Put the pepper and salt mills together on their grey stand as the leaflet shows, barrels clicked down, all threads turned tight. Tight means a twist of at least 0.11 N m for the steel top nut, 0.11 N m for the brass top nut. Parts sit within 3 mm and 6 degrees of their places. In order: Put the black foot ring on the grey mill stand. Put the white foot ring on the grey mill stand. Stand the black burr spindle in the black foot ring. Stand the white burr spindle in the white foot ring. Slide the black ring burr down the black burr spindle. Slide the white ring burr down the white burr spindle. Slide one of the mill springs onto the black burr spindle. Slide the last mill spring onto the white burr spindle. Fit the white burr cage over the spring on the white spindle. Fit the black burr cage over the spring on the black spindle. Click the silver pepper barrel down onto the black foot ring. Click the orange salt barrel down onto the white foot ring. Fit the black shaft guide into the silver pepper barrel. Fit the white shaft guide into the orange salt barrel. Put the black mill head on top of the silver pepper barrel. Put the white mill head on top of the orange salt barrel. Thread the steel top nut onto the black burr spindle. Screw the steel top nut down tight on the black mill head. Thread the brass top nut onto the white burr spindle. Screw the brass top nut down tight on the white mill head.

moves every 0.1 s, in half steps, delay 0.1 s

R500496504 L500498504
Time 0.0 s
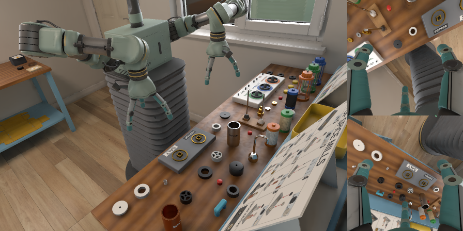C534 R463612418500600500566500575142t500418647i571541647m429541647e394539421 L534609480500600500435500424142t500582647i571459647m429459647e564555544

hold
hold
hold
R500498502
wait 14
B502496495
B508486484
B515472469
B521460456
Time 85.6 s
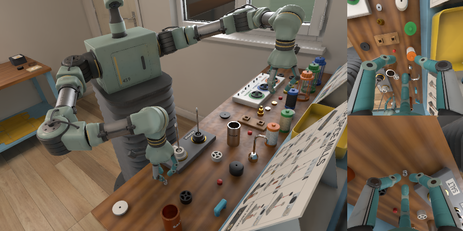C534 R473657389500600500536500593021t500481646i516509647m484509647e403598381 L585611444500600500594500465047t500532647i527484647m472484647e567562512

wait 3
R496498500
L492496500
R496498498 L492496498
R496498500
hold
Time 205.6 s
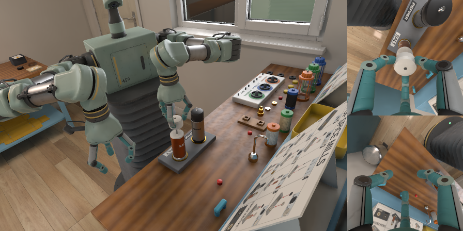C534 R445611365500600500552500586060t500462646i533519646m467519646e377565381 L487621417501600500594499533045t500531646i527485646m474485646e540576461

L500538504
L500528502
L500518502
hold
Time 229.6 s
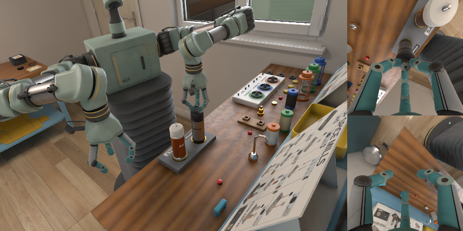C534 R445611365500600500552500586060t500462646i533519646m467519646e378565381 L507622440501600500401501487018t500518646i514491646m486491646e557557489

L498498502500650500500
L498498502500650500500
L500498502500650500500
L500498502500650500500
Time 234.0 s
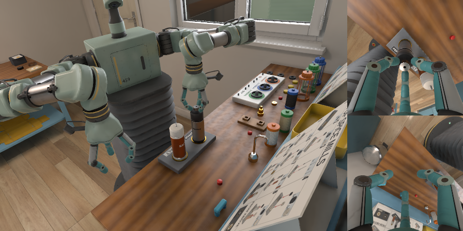C534 R445611365500600500552500586060t500462646i533519646m467519646e378565381 L507622440500600500566500425030t500523646i520489647m480489646e559569487

L498498504500350500500
L498498502500350500500
L498498502500376500500
L500498502500420500500
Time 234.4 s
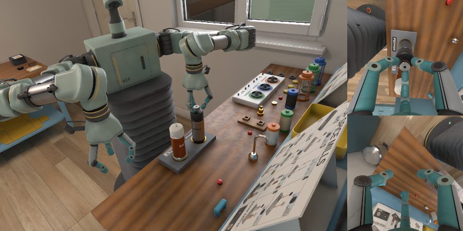C534 R445611365500600500552500586060t500462646i533519646m467519646e378565381 L507622440500600500600500500030t500523646i520489647m480489646e560575486

hold
hold
L500498502500496500500
hold
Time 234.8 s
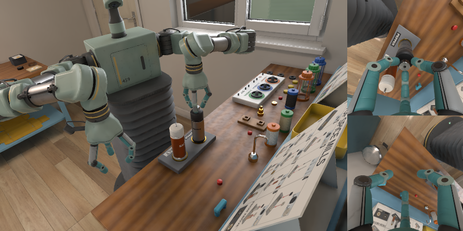C534 R445611365500600500552500586060t500462646i533519646m467519646e378565381 L508622440500600500594500534030t500523646i520489647m480489646e559577485

hold
L498496504t500497500i496502500m503502500
Lt500496500m504502500
Li495503500
Lt500496500i495503499m504502500
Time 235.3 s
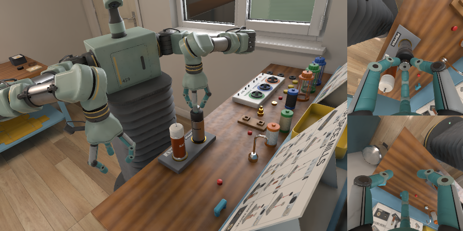C534 R445611365500600500552500586060t500462646i533519646m467519646e377565381 L507622440500600500594500535025t500521646i517490647m482490646e559577485

Lt500496500i497501499m504502500
L500498502500508500500t500499500i498501499m501501500
L500500502500548500500t500496498i493504497m506503497
L500500502500592500500t500493496i488508494m511506494
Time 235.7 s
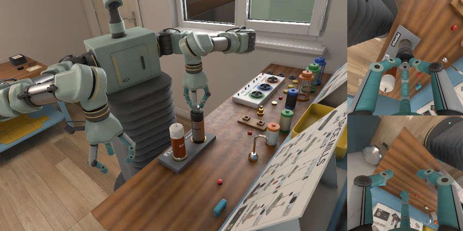C534 R445611365500600500552500586060t500462646i533519646m467519646e378565381 L507622440500600500595500533021t500519647i516491647m484491647e559577485

L500500504500628500500i489507495m510505495
L498500504500642500500t500494497
L498498502500648500500i491507495m509503496
L500498502500650500500t500493497i490508494m511503495
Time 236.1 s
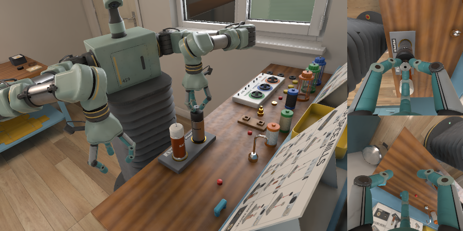C534 R445611365500600500552500586060t500462646i533519646m467519646e378565381 L507622440500600500594500466019t500518646i514491647m484492646e560573486

L500498502500650500500t500492496i488508493m512504494
L500498502498650500500t500490496i487509492m514505493
L500498502498650500500
L500498502500652500500
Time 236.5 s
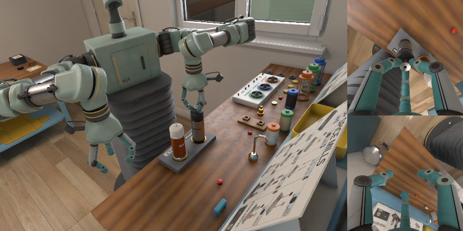C534 R445611365500600500552500586060t500462646i533519646m467519646e378565381 L507622440500600500537500407019t500518646i514492646m485492646e559567487

L500498502500652500500t500491496
L500498502500652500500
L500498502500650500500
L500498502500650500500
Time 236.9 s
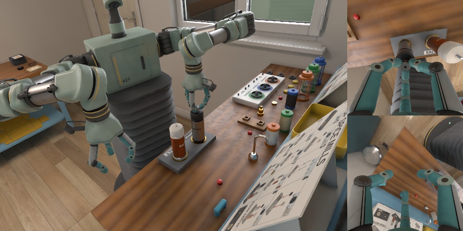C534 R445611365500600500552500586060t500462646i533519646m467519646e378565381 L507622440500600500455500411019t500518646i514491646m485492646e558562488

L498498504500650500500
L498498502500652500500m514504494
L498498502500652500500
L500498502500652500500
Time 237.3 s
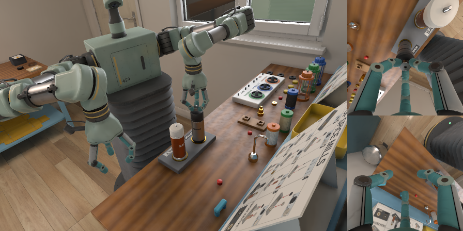C534 R445611365500600500552500586060t500462646i533519646m467519646e378565381 L507622440500600500403500475019t500518646i514491646m485492646e557558489

L500498502500650500500
L500498502500650500500
L500498502500650500500i488510493
L500498502500652500500
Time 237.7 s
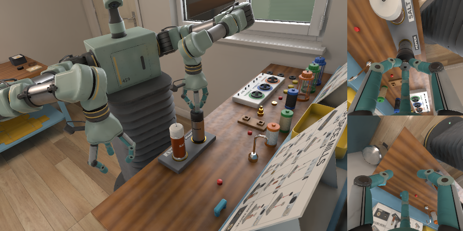C534 R445611365500600500552500586060t500462646i533519646m467519646e378565381 L507622440501600500417501556019t500518646i514492646m485492646e557554489

L500498502500652500500
L500498502500644500500
L500498504500604500500
L500498502500558500500
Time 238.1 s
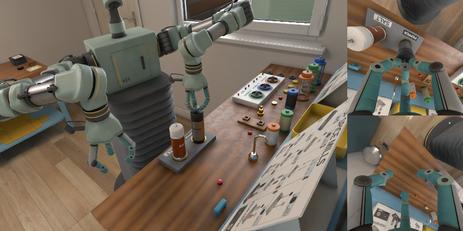C534 R445611365500600500552500586060t500462646i533519646m467519646e378565381 L507622440500600500484500599019t500518646i515492647m485492646e556552490

Lt500492497i489508494m511502495
Lt500494497i491507495m509501496
hold
Lm509502496
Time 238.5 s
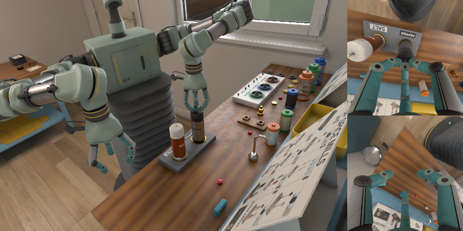C534 R445611365500600500552500586060t500462646i533519646m467519646e378565381 L507622440500600500501500600019t500518646i515492647m485491646e556551490

Lt500497499i495503498m505501498
Lt500500501i499500500m500501500
Lt500501500i501499500m499499500
Lt500502500i502499500m498498500
L500498504t500503500i503498500m497498500
Lt500503500
Lt500501500i503498500
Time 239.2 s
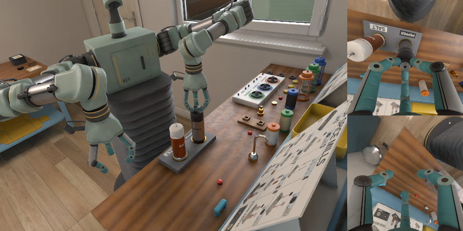C534 R445611365500600500552500586060t500462646i533519646m467519646e378565381 L507622440500600500501500600025t500521646i518491647m483490646e556551490

Lt500501500m498499500
L498496502500498500500
L498498502500492500500
L498498502500468500500
L500498502500430500500
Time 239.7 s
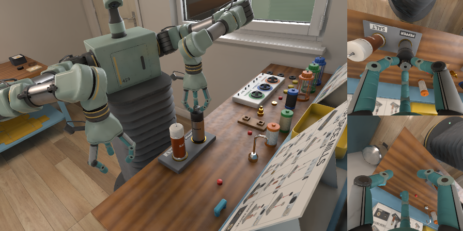C534 R445611365500600500552500586060t500462646i533519646m467519646e378565381 L507622440500600500500500600030t500523647i521489647m480488646e555551490

L500498502500394500500
L500498502500368500500
L500498504500356500500
L500498504500350500500
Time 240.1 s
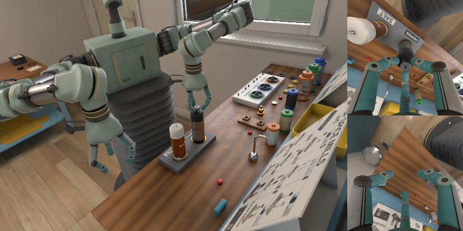C534 R445611365500600500552500586060t500462646i533519646m467519646e378565381 L507622440500600500453500588031t500523647i521489647m480488646e556552490

L500498504500348500500
L500498502500348500500
L500498502500348500500
L500498502500348500500
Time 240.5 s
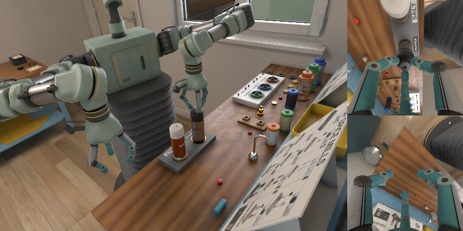C534 R445611365500600500552500586060t500462646i533519646m467519646e378565381 L507622440500600501403500523031t500523647i521489647m480488646e557556489

L500498504500346500500
L500498504500346500500
L500498504500348498500e508536494
L500498502500348498500
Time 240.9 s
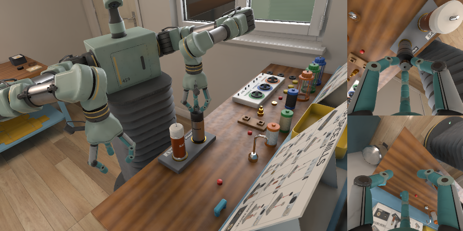C534 R445611365500600500552500586060t500462646i533519646m467519646e378565381 L507622440500600501419500441031t500523647i521489647m480488646e558559489

L500498502500348500500
L500498502500348500500
L498498504500348500500
L498498504500348498500
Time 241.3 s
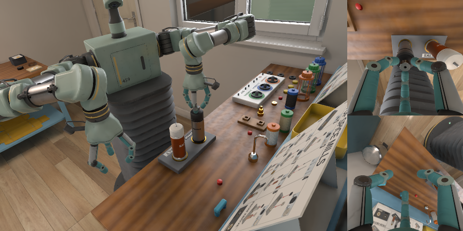C534 R445611365500600500552500586060t500462646i533519646m467519646e378565381 L507622440499600500491500400031t500523647i521489647m480488646e559565488

L498498504500348500500
L500498502500348500500
L500498502500348500500
L500498502500346500500
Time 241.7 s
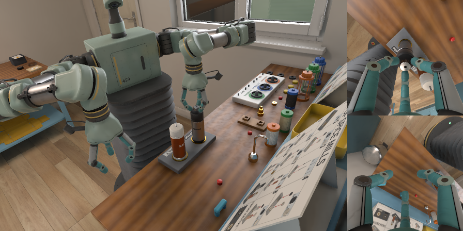C534 R445611365500600500552500586060t500462646i533519646m467519646e378565381 L507622440500600500569500428031t500523647i521489647m480488646e560570487

L500498502500348500500
L500498504500348500500
L500498504500374500500
L498498504500418500500
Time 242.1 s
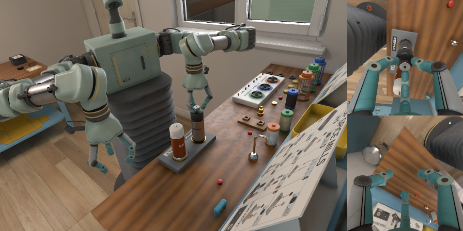C534 R445611365500600500552500586060t500462646i533519646m467519646e378565381 L508622440500600500600500505031t500523647i521489647m480488646e560575486

L498498502
hold
hold
hold
